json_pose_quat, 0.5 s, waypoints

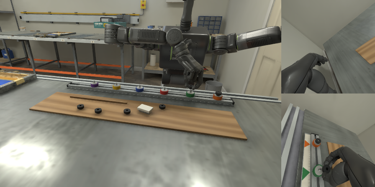R 480 42 68, 0 0 -100, 55 84 0, 19, tips 15 28 124, 23 61 126, 6 62 126, -10 43 56, -22 42 51. L 504 383 333, 0 0 -100, -100 0 0, 96, tips 15 12 123, 21 -106 124, 4 -106 125, -13 -107 122, -28 -104 102. Base. Camera 1186 -51 337, -89 -17 -42, -20 98 2
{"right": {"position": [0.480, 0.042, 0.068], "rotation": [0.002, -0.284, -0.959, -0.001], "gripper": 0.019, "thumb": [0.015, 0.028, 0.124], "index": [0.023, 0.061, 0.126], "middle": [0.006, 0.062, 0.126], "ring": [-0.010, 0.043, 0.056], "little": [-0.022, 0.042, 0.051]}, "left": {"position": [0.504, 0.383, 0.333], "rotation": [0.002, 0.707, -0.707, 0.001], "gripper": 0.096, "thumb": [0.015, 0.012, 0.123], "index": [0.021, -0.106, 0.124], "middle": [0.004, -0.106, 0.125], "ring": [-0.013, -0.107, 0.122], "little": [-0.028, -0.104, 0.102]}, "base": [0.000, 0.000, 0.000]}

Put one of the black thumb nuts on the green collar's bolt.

{"right": {"position": [0.471, 0.045, 0.059], "gripper": 0.004, "thumb": [0.015, 0.039, 0.121], "index": [0.023, 0.056, 0.124], "middle": [0.006, 0.057, 0.123], "ring": [-0.010, 0.044, 0.056], "little": [-0.021, 0.042, 0.050]}}
